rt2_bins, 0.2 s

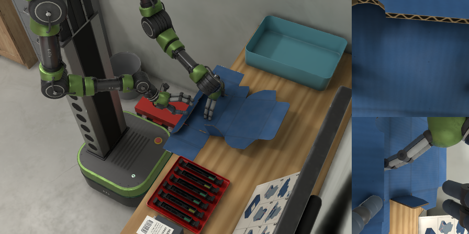R 440 10 96, 90 32 -31, 29 10 95, 65, tips 0 -40 146, 12 43 146, -12 43 146. L 515 133 16, 1 0 -100, 0 100 0, 126, tips 0 75 146, 12 -75 146, -12 -75 146. Base. Camera 1010 -933 1522, -33 49 -80, 86 50 -5

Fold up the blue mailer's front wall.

0 109 128 134 127 130 128 119 128 127 128 128 128 128 128 128 128 128 128 128 128 128 128 17 128 128 128 128 129 129 128 128 128 128 128 128
